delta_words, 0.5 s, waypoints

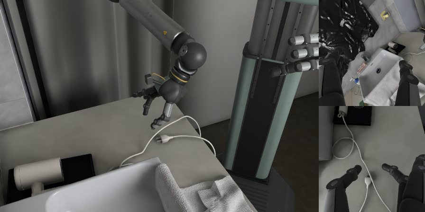R -18 697 796, -52 83 -21, -40 -2 92, 47, tips 0 -34 145, 23 99 132, 0 31 147, -23 103 129. L 248 345 552, -98 19 -8, 8 71 70, 126, tips 0 75 145, 23 -74 147, 0 -74 147, -23 -74 147. Camera 798, 1 63 77, 100 -1 0

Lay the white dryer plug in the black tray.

R right 48 down 36 away 4 cw 1 tipright 1 open 1i500504496m500501500r500500500 L right 1 near 1t500500500
